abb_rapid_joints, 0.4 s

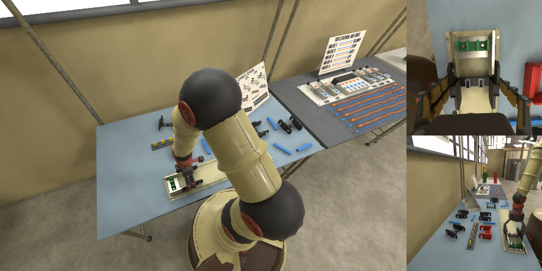R joints -3 -4 47 120 -1 17 -72, 358 17 875, -1 0 -100, 97 -25 0, 109. Torso joints 249. Base. Camera 35 149 1732, 48 -35 -81, -59 -81 0
MoveAbsJ [-2.9,-3.5,46.8,120.3,-0.6,16.7,-72.2], vmax, fine, tool0;
g_MoveTo 109.3;
Set_torso [249.4];
Set_base [0.0,0.0,0.0];

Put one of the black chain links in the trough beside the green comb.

MoveAbsJ [-2.9,-2.4,47.7,119.5,-0.8,15.2,-71.9], vmax, fine, tool0;
g_MoveTo 100.9;
Set_base [0.1,0.0,0.0];
